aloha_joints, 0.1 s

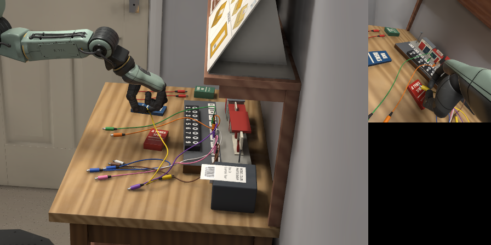R joints 21 -7 107 17 -64 -28, 518 -88 97, 4 -1 -100, 100 9 4, 0, tips 23 42 129, 26 65 131, 8 54 76, -14 52 68. Torso joints 794. Camera 402 -1720 866, 12 89 -44, 99 -11 5
[0.359, -0.124, 1.869, 0.297, -1.123, -0.495, 0.00, 0.023, 0.042, 0.129, 0.026, 0.065, 0.131, 0.008, 0.054, 0.076, -0.014, 0.052, 0.068, 0.794]

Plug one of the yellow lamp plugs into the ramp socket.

[0.195, -0.186, 1.960, 0.172, -1.090, -0.471, 0.00, 0.023, 0.049, 0.126, 0.026, 0.057, 0.127, 0.008, 0.054, 0.076, -0.014, 0.052, 0.068, 0.794]
